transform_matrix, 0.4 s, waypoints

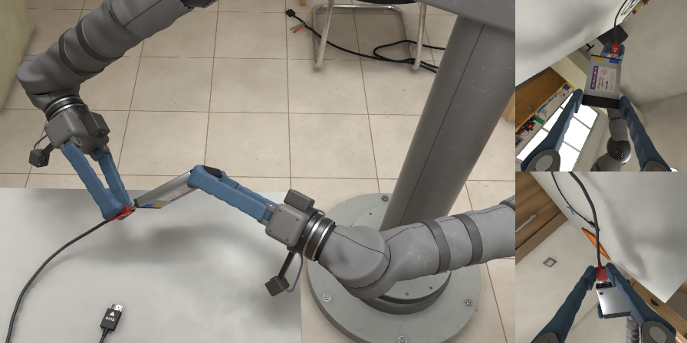R 615 -390 87, 44 85 -30, -58 1 -81, 20. L 524 -273 130, -3 -100 1, 58 -1 81, 74. Camera 904 21 800, -52 -29 -80, -50 86 1
right matrix: 0.686 -0.582 0.436 0.615 -0.531 0.009 0.847 -0.390 -0.497 -0.813 -0.303 0.087; gripper: 0.020
left matrix: 0.814 0.581 -0.032 0.524 -0.031 -0.012 -0.999 -0.273 -0.581 0.814 0.008 0.130; gripper: 0.074

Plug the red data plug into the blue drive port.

right matrix: 0.695 -0.576 0.431 0.610 -0.523 0.007 0.853 -0.383 -0.494 -0.818 -0.296 0.090; gripper: 0.000
left matrix: 0.815 0.579 -0.032 0.524 -0.032 -0.009 -0.999 -0.273 -0.579 0.815 0.011 0.130; gripper: 0.064
